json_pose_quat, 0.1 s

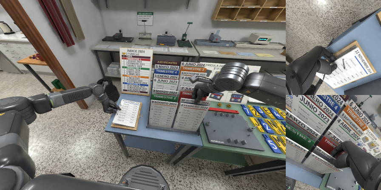R 446 -220 215, -14 0 -99, 99 -1 -14, 0, tips 15 40 124, 24 55 125, 6 54 125, -9 40 58, -21 41 52. L 459 244 30, 0 -82 -57, 2 -57 82, 0, tips 15 -39 123, 23 -53 126, 6 -54 126, -11 -43 56, -22 -42 51. Base. Head 8 45. Camera 74 12 600, 70 10 -71, 14 -99 0
{"right": {"position": [0.446, -0.220, 0.215], "rotation": [0.049, -0.709, -0.701, 0.050], "gripper": 0.000, "thumb": [0.015, 0.040, 0.124], "index": [0.024, 0.055, 0.125], "middle": [0.006, 0.054, 0.125], "ring": [-0.009, 0.040, 0.058], "little": [-0.021, 0.041, 0.052]}, "left": {"position": [0.459, 0.244, 0.030], "rotation": [0.462, 0.887, 0.010, -0.007], "gripper": 0.000, "thumb": [0.015, -0.039, 0.123], "index": [0.023, -0.053, 0.126], "middle": [0.006, -0.054, 0.126], "ring": [-0.011, -0.043, 0.056], "little": [-0.022, -0.042, 0.051]}, "base": [0.000, 0.000, 0.000], "head": [0.141, 0.786]}

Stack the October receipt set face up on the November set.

{"right": {"position": [0.446, -0.220, 0.244], "rotation": [0.042, -0.710, -0.702, 0.042], "thumb": [0.018, 0.062, 0.115], "index": [0.021, 0.046, 0.121], "middle": [0.005, 0.043, 0.120], "ring": [-0.010, 0.041, 0.058], "little": [-0.021, 0.041, 0.051]}, "left": {"position": [0.459, 0.244, 0.031], "rotation": [0.461, 0.887, 0.010, -0.007], "thumb": [0.015, -0.039, 0.124], "index": [0.023, -0.054, 0.126], "ring": [-0.010, -0.043, 0.056], "little": [-0.021, -0.041, 0.052]}}
